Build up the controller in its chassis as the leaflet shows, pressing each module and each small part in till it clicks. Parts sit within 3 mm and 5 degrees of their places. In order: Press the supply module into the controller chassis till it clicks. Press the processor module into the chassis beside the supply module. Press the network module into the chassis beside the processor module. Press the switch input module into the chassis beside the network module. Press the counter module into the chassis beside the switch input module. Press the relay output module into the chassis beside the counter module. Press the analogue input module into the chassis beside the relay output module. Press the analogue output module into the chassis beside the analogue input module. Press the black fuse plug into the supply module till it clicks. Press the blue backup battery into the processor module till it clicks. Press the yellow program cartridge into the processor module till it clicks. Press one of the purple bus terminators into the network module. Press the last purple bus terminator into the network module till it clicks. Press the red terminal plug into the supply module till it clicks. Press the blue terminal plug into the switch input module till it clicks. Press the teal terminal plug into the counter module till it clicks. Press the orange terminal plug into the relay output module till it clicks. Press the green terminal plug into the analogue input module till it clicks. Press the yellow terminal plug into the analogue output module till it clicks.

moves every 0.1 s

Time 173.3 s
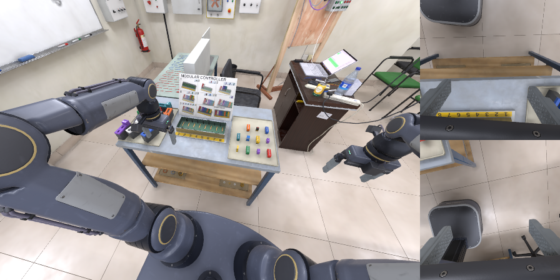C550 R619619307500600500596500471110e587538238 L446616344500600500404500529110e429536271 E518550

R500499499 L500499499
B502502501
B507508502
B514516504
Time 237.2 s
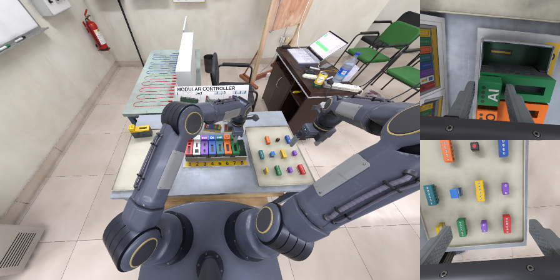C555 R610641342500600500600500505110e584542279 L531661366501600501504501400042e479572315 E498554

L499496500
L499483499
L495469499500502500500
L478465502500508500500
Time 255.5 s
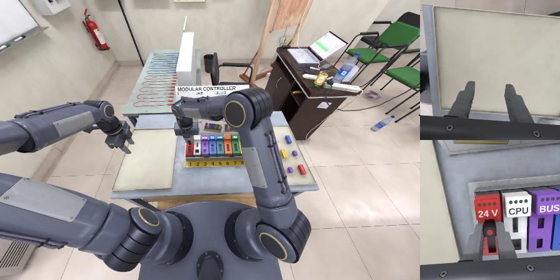C555 R470656356500600500600500504017e521558311 L405641335500600500496500600042e401546266 E498554

R501501498
R501503498
R501506499
R501513499
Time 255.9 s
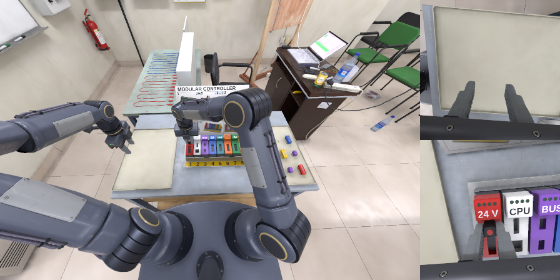C555 R470658356500600501600500504017e520558311 L405641335500600500496500600042e401546266 E498554

R501517499
R501513499
hold
R502505499
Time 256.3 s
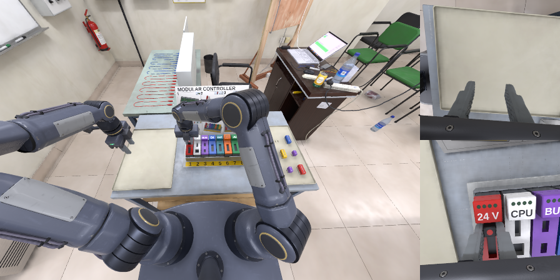C555 R470660356500600501600500504017e519560313 L405641336500600500496500600042e401546266 E498554

R502499499
R502498499
hold
hold
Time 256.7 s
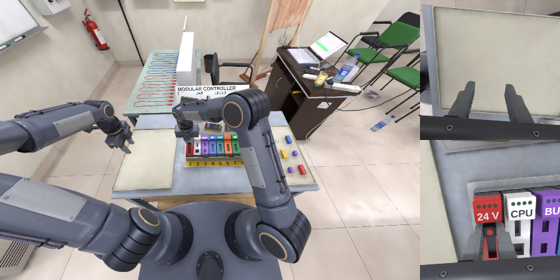C555 R470660356500600501600500504017e520559312 L405641335500600500496500600042e401546266 E498554

R501497499
R501497499501500500510
R501497499501500500509
hold
hold
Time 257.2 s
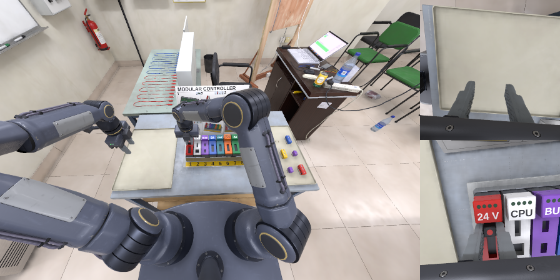C555 R470660356500600501600500504017e520559311 L405641335500600500496500600042e402546265 E498554

R501498499
R501500499500500500500
R501498499
R502483499
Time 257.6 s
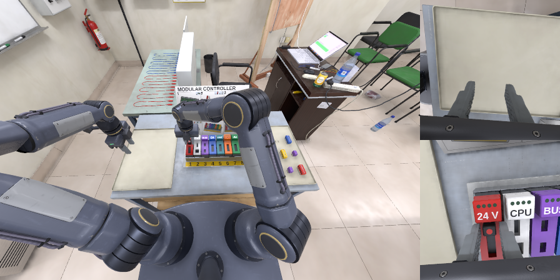C555 R470659356500600501600500504026e520559311 L405641335500600500496500600042e401546266 E498554

R507469499500500500507
R526468498
R549477496
R564488495
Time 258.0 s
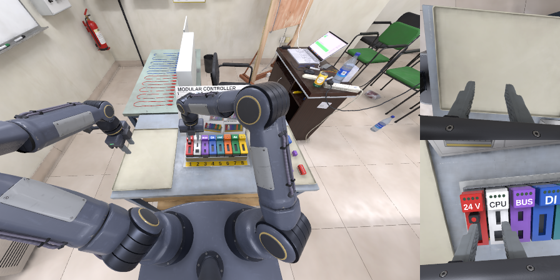C555 R480649355500600501600500504033e529551307 L405641335500600500496500600042e402546266 E498554

R569495495
R568499494
R569500495
R570499495
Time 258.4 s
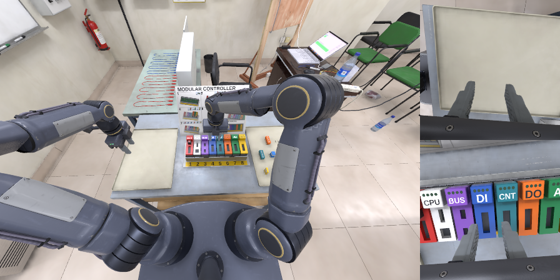C555 R507647354500600501600500504033e547544302 L405641335500600500496500600042e401546266 E498554

R570499495
R568499494
R570500494
R570500494
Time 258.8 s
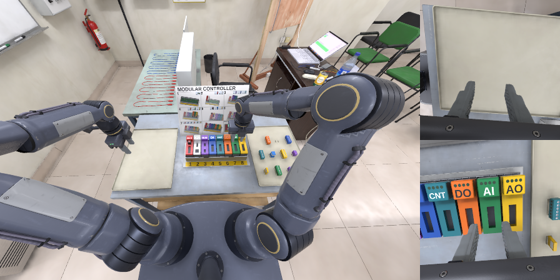C555 R536647352500600501600500504033e562541295 L405641335500600500496500600042e401546266 E498554

R568500495
R568500495
R568503495
R566509495500499500500
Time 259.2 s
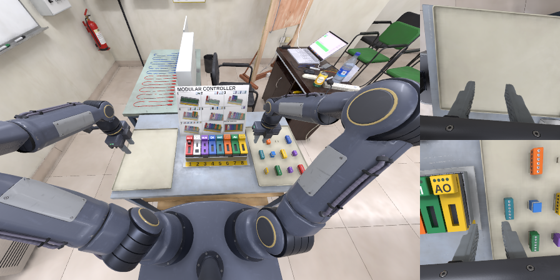C555 R564648351500600501600500504033e573541289 L405641335500600500496500600042e401546266 E498554

R563517495
R554529496
R540540496
R521541498
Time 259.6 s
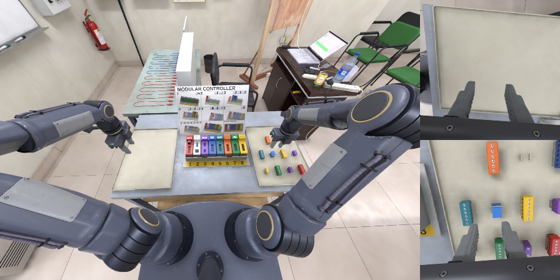C555 R586659350499600501600501505033e580546293 L405641335500600500496500600042e401546266 E498554

R508535499
R501520499
hold
hold
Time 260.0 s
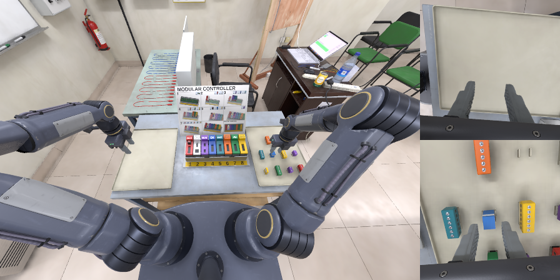C555 R588669349500600501600500505033e581550299 L405641335500600500496500600042e401546266 E498554

hold
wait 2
R499499500
hold
hold
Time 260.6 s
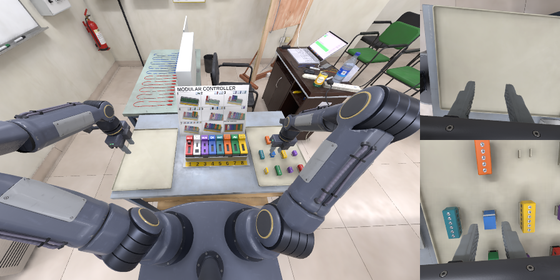C555 R588669350500600501600500505033e581550299 L405641335500600500496500600042e401546266 E498554

hold
R499509499499500500500
R499518500
R500522500
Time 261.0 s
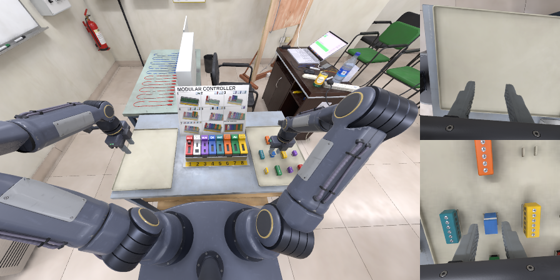C555 R588674350500600500600500505033e581552302 L405641335500600500496500600042e401546266 E498554

R500518499500500500467
R500510498
R500503499
hold
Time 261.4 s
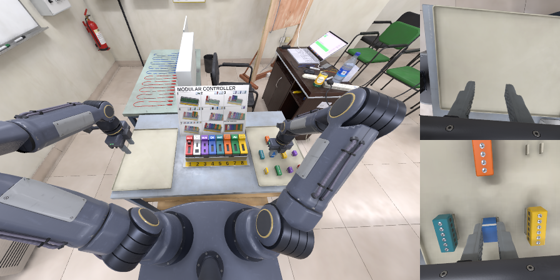C555 R588678350500600500600500505019e582555305 L405641335500600500496500600042e401546266 E498554

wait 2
R500498499
R500489499
R500476499
R498462499
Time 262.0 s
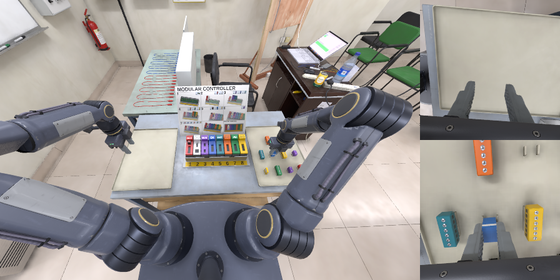C555 R588673350500600500600500505018e581553302 L405641335500600500496500600042e401546266 E498554

R494454499
R482449499500501500500
R467450499
R452461498
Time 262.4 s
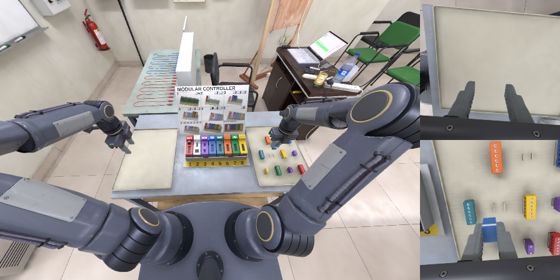C555 R580653350500600500600500504018e577543290 L405641335500600500496500600042e401546266 E498554

R443474497
R437485497
R436491497
R434496497
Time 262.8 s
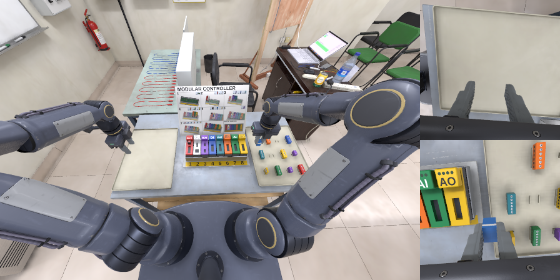C555 R559646349500600500600500504018e570539288 L405641335500600500496500600042e401546266 E498554

R435498497
R434499497
R435499497
R433500497
